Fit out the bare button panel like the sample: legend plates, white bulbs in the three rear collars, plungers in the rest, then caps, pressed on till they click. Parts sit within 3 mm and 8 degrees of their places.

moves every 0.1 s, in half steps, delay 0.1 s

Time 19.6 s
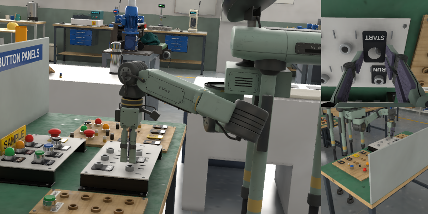C512 R479614609500600501489501401043e557573568

R499508498e505488503
hold
hold
hold
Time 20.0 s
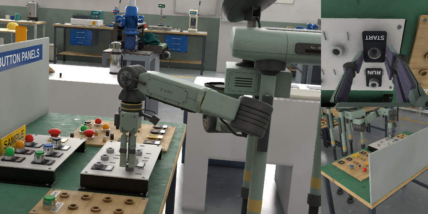C512 R478616607500600500489500401043e559571569

R498502501
R498504501
R498506501
R500508500
R500508500
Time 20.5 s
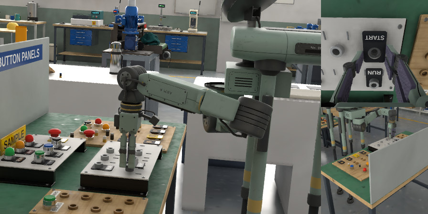C512 R478617607500600500489500401043e558571569

R500510500
R500510500
R500510500
R500510500
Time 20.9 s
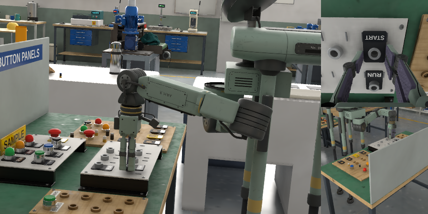C512 R478619607500600500489500401043e559573569

R500508500
R500506500
hold
hold
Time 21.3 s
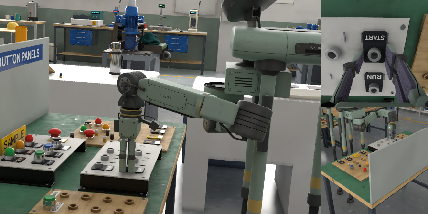C512 R478621607500600500489500401043e559573568

hold
R500500500500502500511
hold
hold
hold
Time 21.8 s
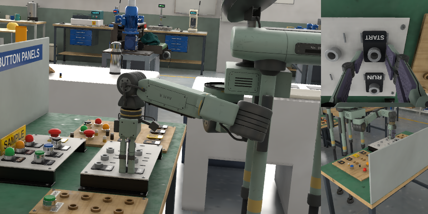C512 R478621607500600500488500401046e559574568

hold
hold
R500492500
R500480500
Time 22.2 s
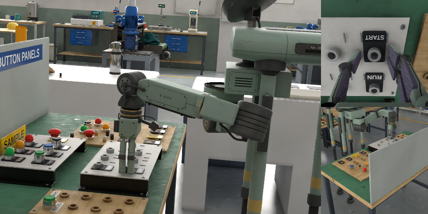C512 R478621607500600500488500401054e559574568

R502466516
R505456542
R509462569
R511480591e463462509
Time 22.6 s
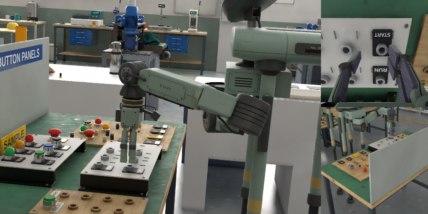C512 R479613613500600500488500401054e557570569

R511494607e452460510
R511502611e442462513
R513504610e434462517
R513506610e422466521
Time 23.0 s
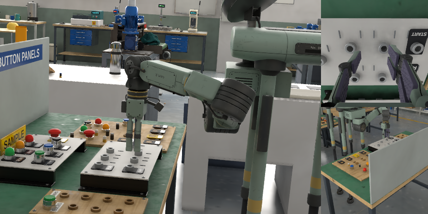C512 R481612636500600499488499401054e547561572

R513506610e404490520
R513506610e385510525
R511506611e377506539
R510506609e380500552
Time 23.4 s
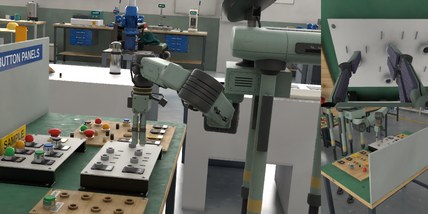C512 R484613660500600499488499401054e525557577

R511506611e379502566
R513506610e377512577
R512506608e390506587
R511508611e395510599
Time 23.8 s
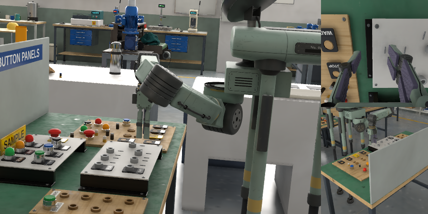C512 R487614680500600499488499401054e499557591

R512512608e408508603
R512520602e415524606
R509530582e437526588
R504536553e465518556
